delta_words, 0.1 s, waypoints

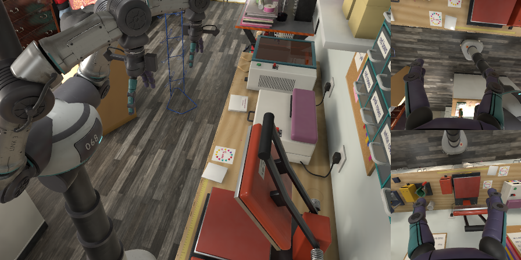R -113 353 501, 0 100 0, 26 0 97, 83, tips 0 -50 96, 8 49 97, -8 49 97. L 2 425 813, 0 100 0, -26 0 -97, 83, tips 0 50 96, 8 -49 97, -8 -49 97. Camera 1817, 0 67 75, 100 0 0

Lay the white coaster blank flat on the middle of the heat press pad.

R down 21 L down 21
